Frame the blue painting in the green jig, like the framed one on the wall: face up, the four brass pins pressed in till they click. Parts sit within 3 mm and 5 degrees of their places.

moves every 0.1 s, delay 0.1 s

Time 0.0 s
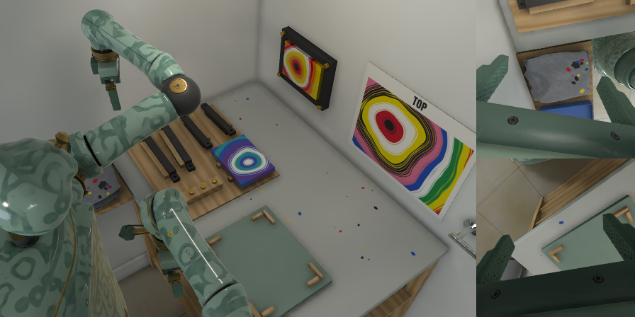C547 R467723375501600500482500598110e501674311 L416703500501600500519500402110e468664453

hold
R501499499 L501499499
R503498499 L504499497
R511495497 L515498493500500499500
R522490495500501499500 L528498487501500498500
R533485492500501498500 L542496481501500497500
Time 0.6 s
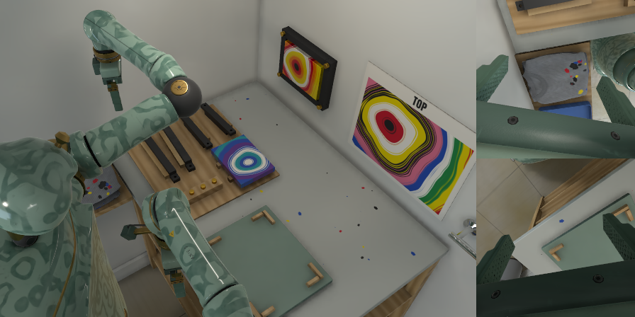C547 R471721374501600500483500598110e501672308 L420702498501600500519500402110e471664447

R541482490501501498500 L552495477501500497500
R544481489501501498500 L557494475500500497500
R545480489500502497500e500486479 L559495473500500496500
R545479490500502497500 L559495474501501496500
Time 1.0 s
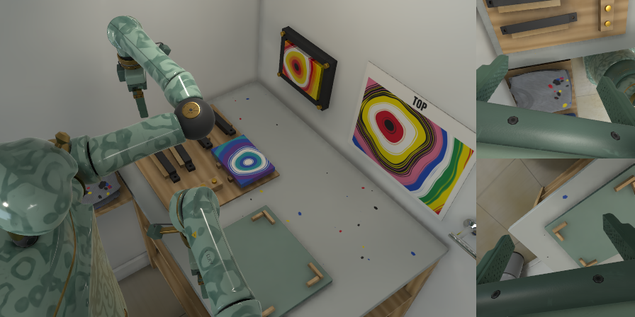C547 R490713370504600501485500599110e502665298 L446700487506600501519500402110e479667427

R545479491500501497500 L558494474501501496500
R541482491500501498500 L553495476500500496500
R535485492500501498500 L545496480500500496500
R524489495500501498500 L532497486
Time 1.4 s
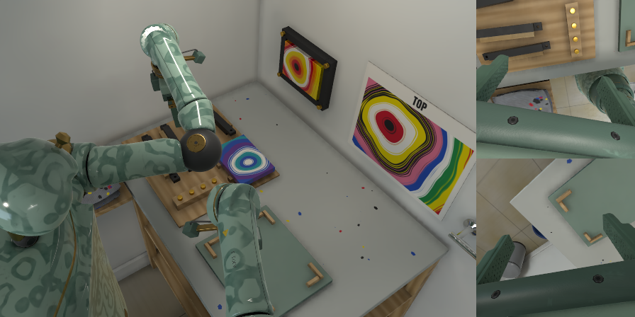C547 R506705366506600501486500599110e501659293 L466699477510600502518500402110e481671411

R513493497 L518497493
L507498497
R500499500
L500500500
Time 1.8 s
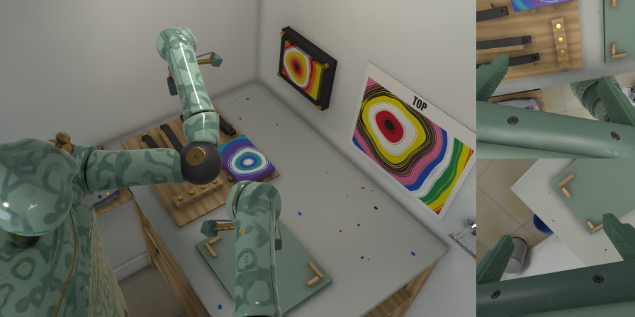C547 R512703365508600501487500599110e500658293 L473698474511599502518500402110e481671408

hold
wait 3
R499499499 L498499500
hold
R499499500
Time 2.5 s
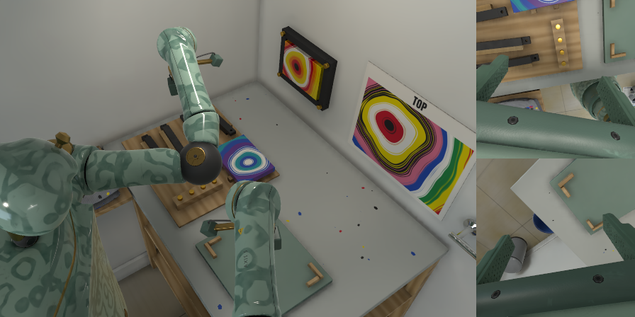C547 R512703365508600501487500599110e500658293 L472698474511599502518500402110e481671408

hold
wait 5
L499500500
L496498502501501504500
L489494506504503514500
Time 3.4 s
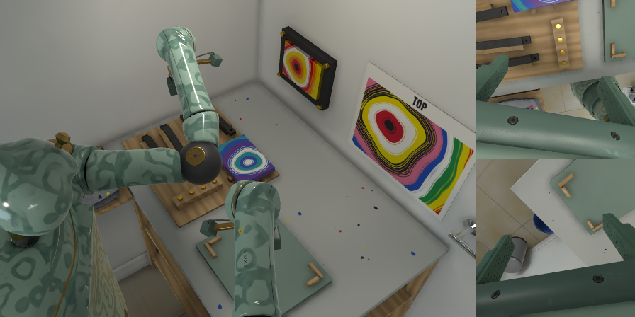C547 R511703365508600501487500599110e500658293 L472698475509600503518501402110e481671408

L481486512508505526500e500504499
L475473520514507537500e500506498
L476454528520510547500e501511498
L485432532527511554500e501514498
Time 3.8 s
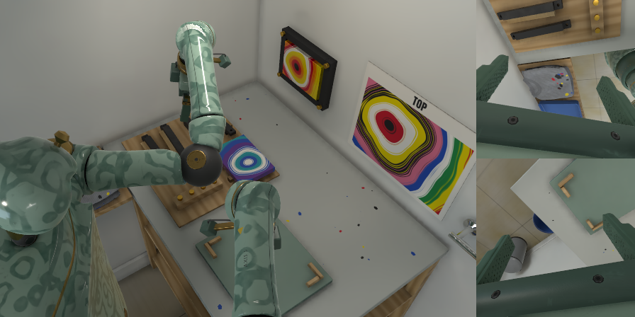C547 R511703365508600501487500599110e500658293 L462684485454584528496529404110e481674408

L503411530532513556500e501515499
L526398522536515555500e500516497
L546399509536516552500e500516497
L560412497532516545500e500513497
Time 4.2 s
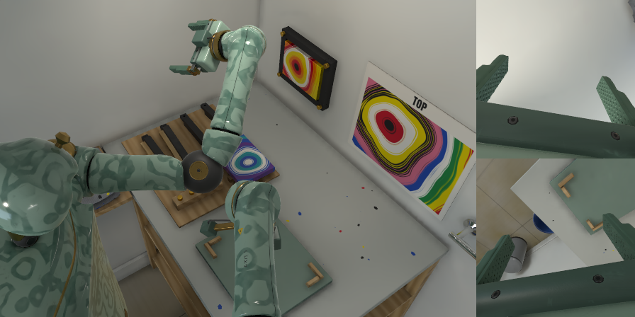C547 R511703365508600501487500599110e500658293 L472648492426520564451549428110e481679407

L561433489526514535500e500511499
L548457488519511524500e500509499
L526477492510506513500
hold
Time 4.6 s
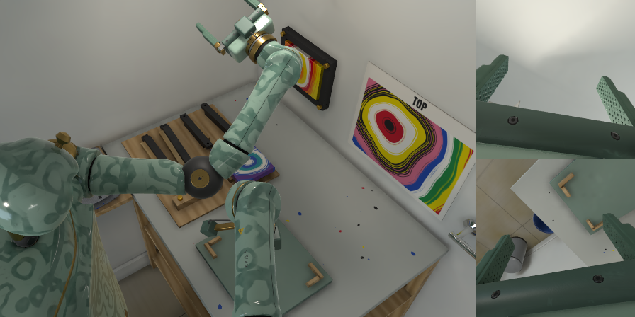C547 R512703365508600501487500599110e500658293 L491628488437475574425543451110e481682407

L500498500501501502500
hold
hold
L501495500503500503500e499509505
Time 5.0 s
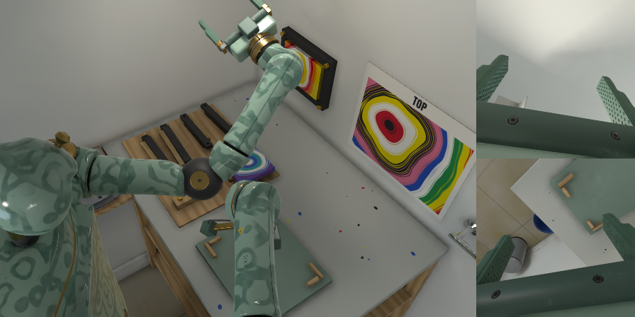C547 R511703365508600501487500599110e500658293 L492628488439473574423542452110e481683407

L504490500507501508500e500516510
L508487501510501513500e498524515
L511484501512502516500e497527517
L515480500515503520500e495527516
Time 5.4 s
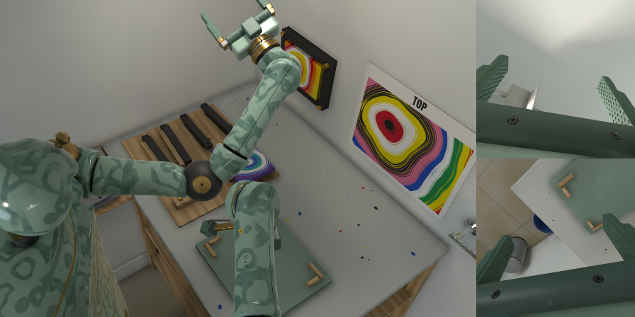C547 R512703365508600501487500599110e500658293 L495623489446454571416535459110e481691412

L519477498517504524500
L522475496518504526500
L525476493517505526500
L526478490517505526500
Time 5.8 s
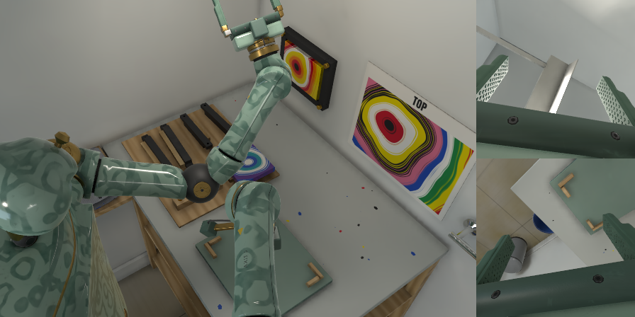C547 R511703365508600501487500599110e500658293 L504613488472423558405512470110e478702420

L526479486517504526500
L525480482517504526500
L525481478517505526500
L526484473517505525500
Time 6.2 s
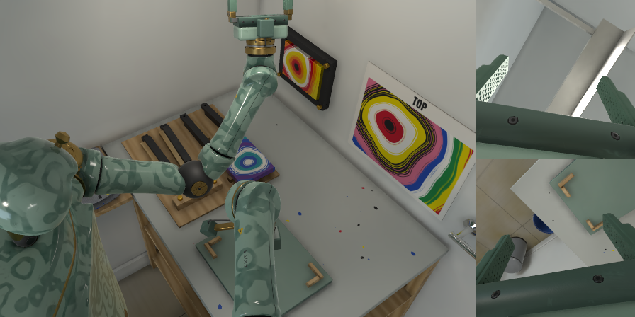C547 R511703365508600501487500599110e500658293 L515604480507408537404483476110e473709431

L527488469517504525500
L526492465518503525500
L525497462518503526500
L525502460519503526500
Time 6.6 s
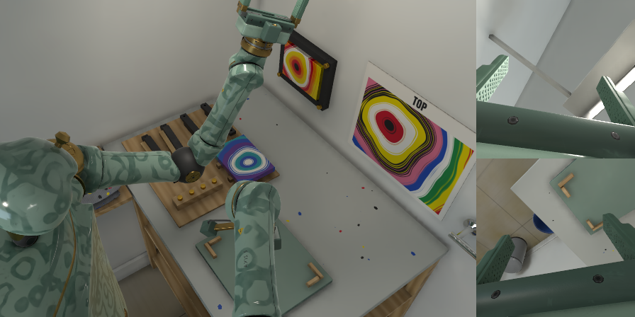C547 R512703365508600501487500599110e500658293 L526600466543410513415456473110e466710446

L524508460519503525500
L522515462519502525500
L520521464519501525500
L518528467519500525500
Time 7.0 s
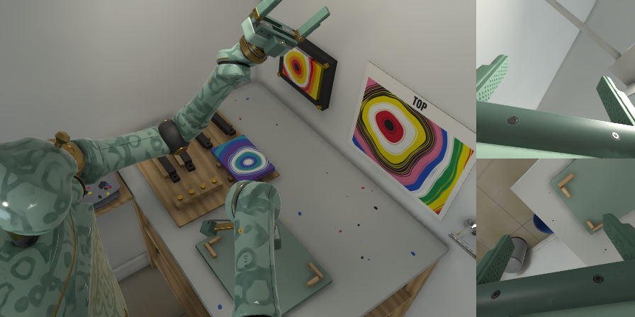C547 R511703365508600501487500599110e500658293 L536606449572431489433437461110e455702465

L516534470519500525500
L513539476518500526500
L510543482518499526500
L505546487518499526500e474464520
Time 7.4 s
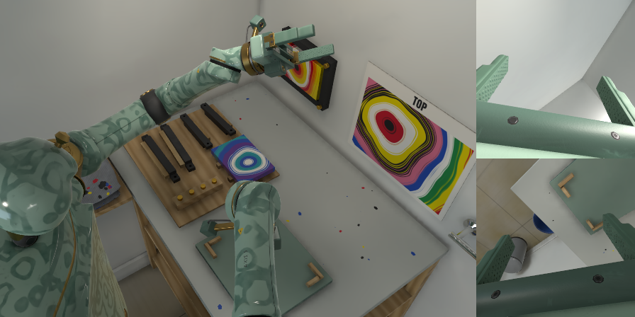C547 R511703365508600501487500599110e500658293 L543625437593471475462430440110e445688478

L502549491518499526500
L498550497517499526500
L495552501517499526500
L490553506517499526500
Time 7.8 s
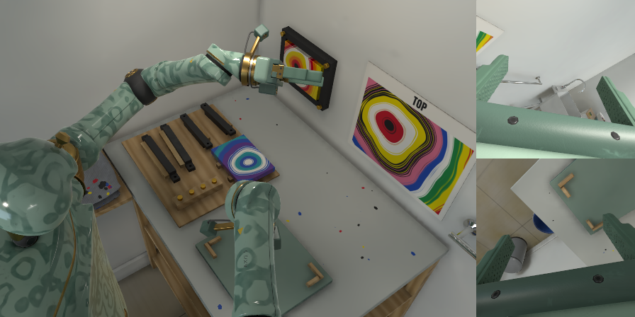C547 R511703365508600501487500599110e500658293 L543644436596508475485436424110e438678482

L485554510516499527500
L480553515515499527500
L476552517514499527500
L472550520513499528500
